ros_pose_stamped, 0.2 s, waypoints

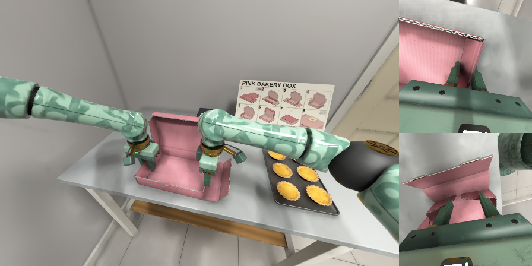R 483 41 58, -1 1 -100, -100 8 1, 60. L 493 288 23, 0 0 -100, 5 100 0, 25. Base. Head 12 37. Camera 197 18 458, 78 16 -61, 20 -98 0
right_pose: {position: {x: 0.4833, y: 0.0412, z: 0.0576}, orientation: {x: 0.679, y: -0.734, z: -0.009, w: 0.001}}
right_gripper: {position: 0.0602}
left_pose: {position: {x: 0.4928, y: 0.2881, z: 0.0235}, orientation: {x: 0.023, y: 1.000, z: -0.001, w: 0.001}}
left_gripper: {position: 0.0245}
base: {forward: 0.0000, left: 0.0000, turn_left: 0.000}
head: {pan: 0.205, tilt: 0.651}

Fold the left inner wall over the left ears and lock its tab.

right_pose: {position: {x: 0.4822, y: 0.0409, z: 0.0460}, orientation: {x: 0.681, y: -0.732, z: -0.009, w: 0.005}}
right_gripper: {position: 0.0625}
left_pose: {position: {x: 0.4936, y: 0.2903, z: 0.0227}, orientation: {x: 0.025, y: 1.000, z: -0.003, w: 0.000}}
left_gripper: {position: 0.0171}
base: {forward: 0.0000, left: 0.0002, turn_left: 0.001}
head: {pan: 0.214, tilt: 0.651}
